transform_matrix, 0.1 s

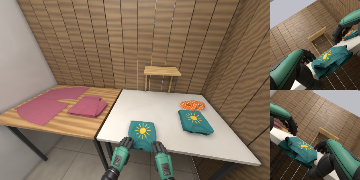R 393 -47 828, 73 25 -63, 62 15 77, 72, tips 15 3 125, 21 90 125, 4 91 126, -12 91 121, -28 92 108. L 395 89 827, 75 -21 -63, -62 13 -77, 72, tips 15 -4 124, 21 -90 125, 4 -90 125, -12 -91 122, -28 -93 108. Base. Camera 118 14 1393, 85 13 -50, 15 -99 -1
right matrix: -0.288 0.616 0.733 0.393 0.957 0.149 0.251 -0.047 0.046 0.774 -0.632 0.828; gripper: 0.072; thumb: 0.015 0.003 0.125; index: 0.021 0.090 0.125; middle: 0.004 0.091 0.126; ring: -0.012 0.091 0.121; little: -0.028 0.092 0.108
left matrix: -0.248 -0.619 0.745 0.395 -0.968 0.132 -0.213 0.089 0.033 -0.774 -0.632 0.827; gripper: 0.072; thumb: 0.015 -0.004 0.124; index: 0.021 -0.090 0.125; middle: 0.004 -0.090 0.125; ring: -0.012 -0.091 0.122; little: -0.028 -0.093 0.108
base: 0.000 0.000 0.000

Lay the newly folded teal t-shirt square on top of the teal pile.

right matrix: -0.293 0.594 0.749 0.391 0.956 0.152 0.253 -0.045 0.036 0.790 -0.612 0.821; thumb: 0.015 0.004 0.125
left matrix: -0.259 -0.592 0.763 0.394 -0.966 0.140 -0.219 0.089 0.023 -0.793 -0.608 0.820; thumb: 0.015 -0.003 0.124
